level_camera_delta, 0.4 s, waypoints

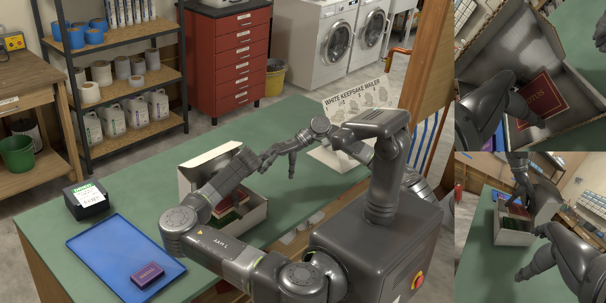R 184 891 1239, -29 93 -24, -92 -34 -20, 96, tips 15 -12 123, 21 104 125, 4 106 125, -13 107 122, -28 104 103. L 5 894 1112, 0 100 0, 67 0 -74, 95, tips 15 10 124, 21 -100 125, 4 -101 125, -12 -101 122, -27 -94 107. Base. Camera 1869, 1 54 84, 100 -1 0

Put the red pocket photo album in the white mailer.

R500500500500501500500t500500500i501500500r500500500l500502500 L500560500500500500486t500470504i499521502m500507501r500505501l499498499 B500500500
